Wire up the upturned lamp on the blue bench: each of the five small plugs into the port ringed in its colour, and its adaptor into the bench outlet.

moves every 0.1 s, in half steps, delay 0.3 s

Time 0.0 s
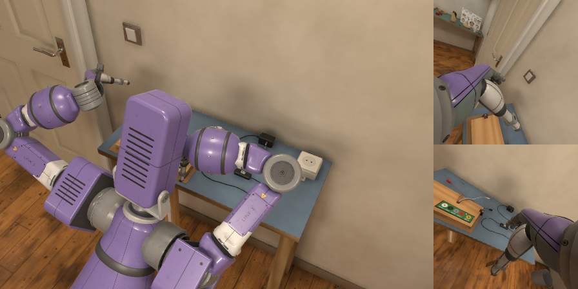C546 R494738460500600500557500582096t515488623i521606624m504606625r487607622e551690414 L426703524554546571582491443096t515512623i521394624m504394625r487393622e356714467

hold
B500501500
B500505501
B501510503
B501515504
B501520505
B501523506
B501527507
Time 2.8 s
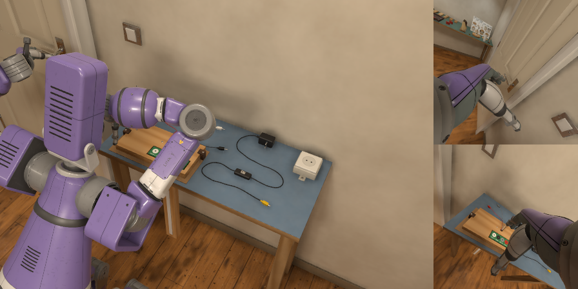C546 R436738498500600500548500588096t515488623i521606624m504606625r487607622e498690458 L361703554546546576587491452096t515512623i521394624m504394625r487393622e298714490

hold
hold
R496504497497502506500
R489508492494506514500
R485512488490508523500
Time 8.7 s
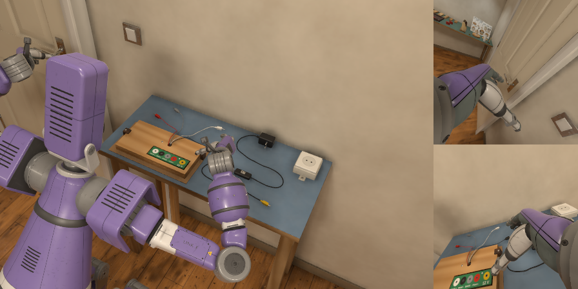C546 R508754499449564557575500566096t515488623i521606624m504605625r487606622e522757387 L362703554546546576587491452072t515512623i515394624m506456575r490460566e298714490

Rm502459456r503449448
Ri498500500m502483469r503477456
Rr501497477
Rm500499494r500500492
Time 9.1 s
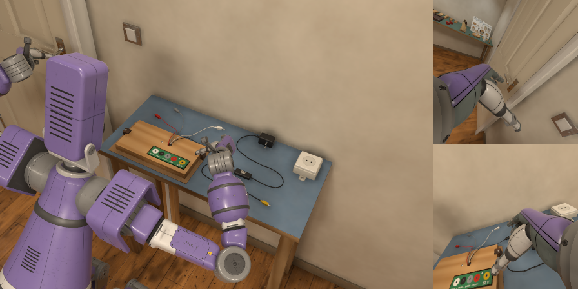C546 R508754499449564557575500566073t515488623i516605624m505548591r489543591e522757387 L362703554546546576587491452072t515512623i515394624m506456575r490459566e298714490

Ri500499500m500499496r500501496
R501500502499500498500t500506501i500494501m500500497 L501500502500504500500t500494501i500505501
R502502504497498495500t500511501i500489501 L502498504501508502500t500489501i500511501
R500506509494496489500t500512501i500486501 L504498507499516503500t500488501i500512501
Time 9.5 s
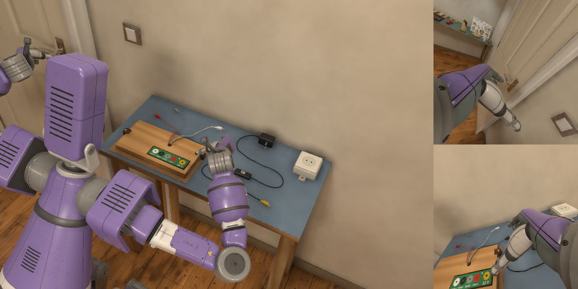C546 R508754499449564557575500566071t515488623i515605624m506543576r490540567e522757387 L362703554546546576587491452072t515512623i515394624m506456575r490459566e298714490

R501506515492494484500t500513500i500486500 L507500510498524505500t500487500i500513500
R503506519488492477500t500513500i500487500 L515504510499530507500t500487500i500513500
R503508523483490473500t500513500i500487500 L521510509501534506500t500487500i500513500
R502510526481488469500t500513500i500487500 L531520508501538506500t500487500i500513500
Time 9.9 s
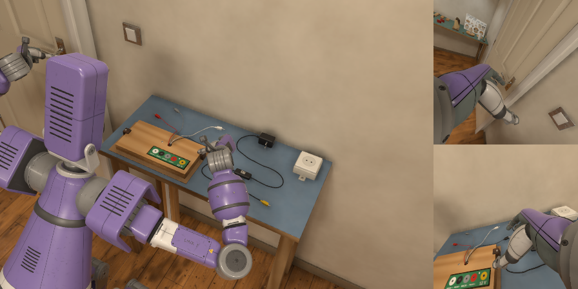C546 R508756502454572552572497569047t515503624i516587625m506544575r490541566e524754390 L363703555555548568580493440048t515497624i516411625m506456575r490459566e299722494

R503512528482488466500t500511500i500490500 L539528506499538507500t500488500i500512500
R503514528482488466500t500509500i500496500 L548536502499538507500t500491500i500505500
R504516529483488468500t500502500i500495500 L553542497501538506500t500499500i500504500
R503518532483488468500t501518496i502479495m500500497r500500498 L559550496501538506500t500498500i499502500
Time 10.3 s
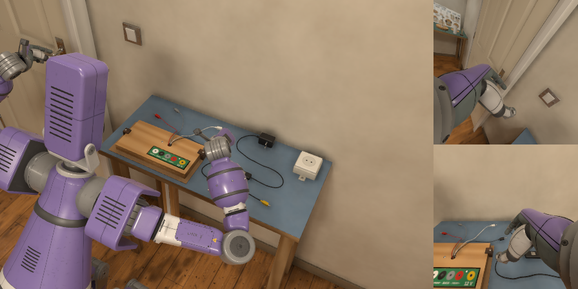C546 R510758506467586540565491575026t515517624i516573625m506544575r490541566e526756404 L370707556568551553563496422027t515483624i516425625m506456575r490459566e305739505

R503520535483488468500t500502500i499499500m500499500r500499500 L565556495499538507500t500497499i500505499m500500499r500500499
R504522534483490468500t501513497i501491497m500500499r500500499 L567558494499536507500t501484497i501515497m500500497r500500497
R504524534481490467500t499493501i498511502m500500501r500500501 L572562491499538507500t500497500i500503500m500500499r499500500
R504524534481488469500 L572564491499538507500t501490498i501509498m500500498r500500499
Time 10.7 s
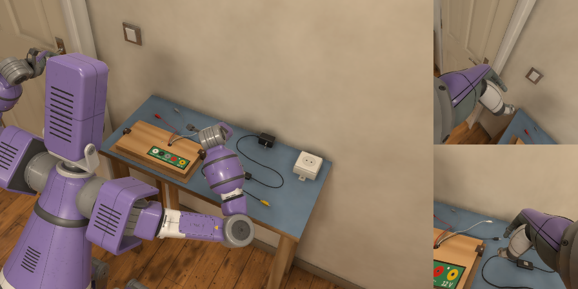C546 R511763512486596525555486582007t516530623i517560623m506544573r490540565e526757417 L383718555577555532538499408021t515478624i515429625m506456574r490459566e311752509

R503526537483488468500t499492502m500500501 L574568490499538507500t499507502i499492502m500500502r500500502
R503526537483488468500 L573568489499538507500r500500501
R504528534483488468500i500501500 L573566489499538507500t499508501
R504530534483488468500 L573564489501534506500
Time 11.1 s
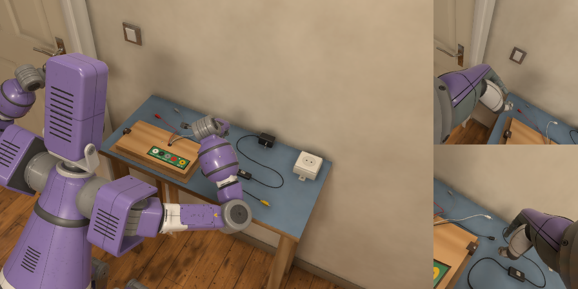C546 R513769521511599510543486589019t515523624i515570625m506544574r490540566e524757430 L401734551580560506507500400011t515472624i516435625m506456573r490459566e316762510

R503530532483488468500 L570564488500528504500
R502530530482488466500 L568564487499522503500
R501532529482488466500 L565560486499514503500
R501532527483488468500 L554552487
